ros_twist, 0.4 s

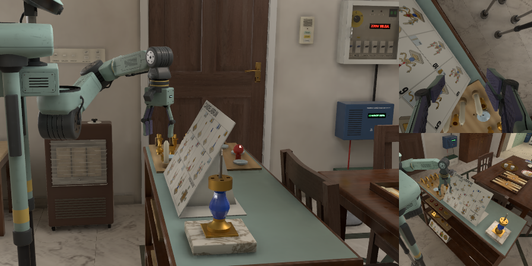R 541 7 171, 0 -1 -100, -76 65 0, 72. Base. Camera 205 -1595 515, 28 94 -21, 96 -28 2

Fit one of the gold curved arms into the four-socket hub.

twist: {linear: {x: 0.012, y: 0.266, z: -0.030}, angular: {x: 0.00, y: 0.00, z: 0.55}}
gripper: {position: 0.072}
cmd_vel: {linear: {x: 0.000, y: 0.000}, angular: {z: 0.000}}
